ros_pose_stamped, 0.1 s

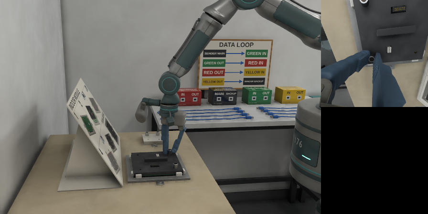R 612 -131 38, 1 1 -100, 91 -40 0, 14. Base. Camera 822 932 498, -16 -95 -27, -99 16 2
pose: {position: {x: 0.6120, y: -0.1312, z: 0.0380}, orientation: {x: -0.838, y: -0.546, z: -0.006, w: 0.001}}
gripper: {position: 0.0137}
base: {forward: 0.0000, left: 0.0000, turn_left: 0.000}

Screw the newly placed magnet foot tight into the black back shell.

pose: {position: {x: 0.6108, y: -0.1320, z: 0.0347}, orientation: {x: -0.879, y: -0.478, z: -0.001, w: 0.001}}
gripper: {position: 0.0050}
base: {forward: 0.0002, left: -0.0002, turn_left: 0.000}
